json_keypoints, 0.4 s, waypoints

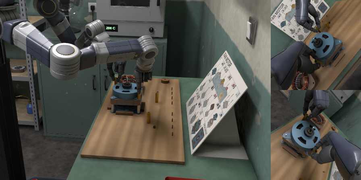R 549 -51 126, 0 -1 -100, -15 99 -1, 0, tips 17 36 124, 16 57 126, 7 45 62, -11 42 56, -22 42 51. L 436 55 126, -1 0 -100, -94 35 0, 0, tips 14 -36 124, 16 -57 125, 7 -45 63, -10 -42 56, -22 -42 51. Base. Camera 658 -1272 643, -9 92 -39, 99 11 2
{"right": {"points": [549.9, -50.3, 245.7, 551.0, -61.1, 125.7, 547.9, -41.1, 125.6], "thumb": [16.5, 35.6, 124.3], "index": [15.8, 57.1, 125.9], "middle": [6.7, 44.6, 62.5], "ring": [-10.5, 42.5, 55.8], "little": [-22.0, 42.0, 51.0]}, "left": {"points": [436.2, 55.4, 245.9, 426.0, 58.5, 125.9, 445.0, 51.3, 125.8], "thumb": [14.0, -35.9, 124.4], "index": [16.0, -57.0, 125.4], "middle": [6.6, -45.4, 63.0], "ring": [-9.9, -42.1, 56.2], "little": [-22.1, -41.7, 51.4]}, "base": [0.0, 0.0, 0.000]}

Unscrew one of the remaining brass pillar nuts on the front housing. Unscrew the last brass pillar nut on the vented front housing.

{"right": {"points": [550.0, -50.3, 246.8, 556.0, -57.7, 126.8, 542.9, -42.6, 126.9], "thumb": [16.5, 39.4, 123.3], "index": [16.4, 53.4, 124.3], "middle": [6.7, 44.6, 62.3], "ring": [-10.5, 42.6, 55.8], "little": [-21.3, 41.1, 51.5]}, "left": {"points": [435.9, 54.0, 246.3, 425.8, 52.7, 126.4, 445.4, 56.5, 126.3], "thumb": [15.1, -39.3, 123.4], "index": [16.2, -53.0, 124.4], "middle": [6.5, -45.4, 63.0], "ring": [-9.9, -42.2, 56.1], "little": [-21.6, -41.3, 51.6]}, "base": [-0.1, -0.1, 0.000]}
